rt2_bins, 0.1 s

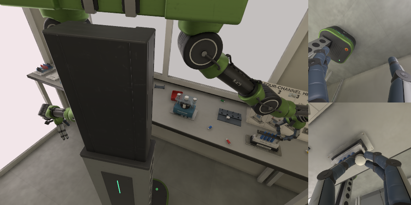R 277 -798 974, 0 0 -100, -67 -74 0, 21, tips 0 -19 145, 12 18 147, -12 18 147. L 195 548 765, -4 -24 -97, 87 47 -15, 126, tips 0 75 145, 12 -74 147, -12 -74 147. Base. Camera -453 -177 1663, 77 13 -63, 19 -98 4

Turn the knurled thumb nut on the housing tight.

0 128 128 128 128 128 126 248 128 130 128 128 126 128 128 126 128 128 128 128 128 128 128 0 128 128 128 128 128 128 128 128 128 128 128 128
